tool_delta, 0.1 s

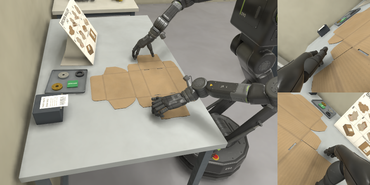R 64 726 1195, 5 100 1, -97 5 -22, 96, tips 15 -12 123, 21 106 124, 4 106 125, -13 107 122, -28 104 102. L 141 756 734, -33 94 -7, 92 34 21, 0, tips 65 -96 80, 23 -80 105, 5 -84 111, -13 -79 106, -32 -69 91. Base. Camera 1551, 3 65 76, 100 -4 0

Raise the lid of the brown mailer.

R500498510500500500500t500500500i500500500r500500500 L500506508t500500500i500500500m500500500r500500500l500500500 B500500500
